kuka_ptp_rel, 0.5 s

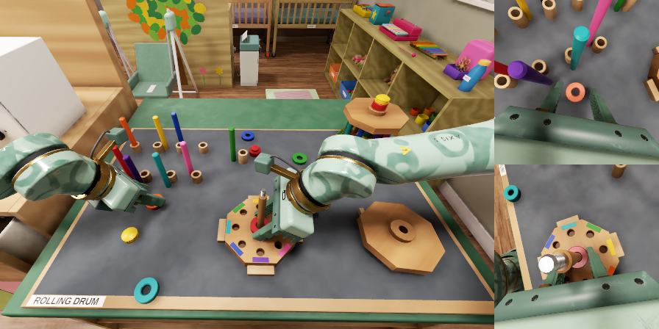R joints 106 38 -105 128 -116 56 -6, 406 -27 48, 6 50 -86, 99 -12 1, 39. L joints 93 68 -91 131 -134 69 13, 479 216 44, 40 -29 -87, -60 -80 0, 51. Torso joints 226. Base. Head 0 46. Camera 196 0 440, 69 0 -72, 0 -100 0

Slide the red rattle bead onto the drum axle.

R: GRIP(0.3)
L: PTP_REL {A1 -2.39, A2 -0.44, A3 -0.79, A4 -0.72, A5 -2.35, A6 -1.98, A7 1.30}
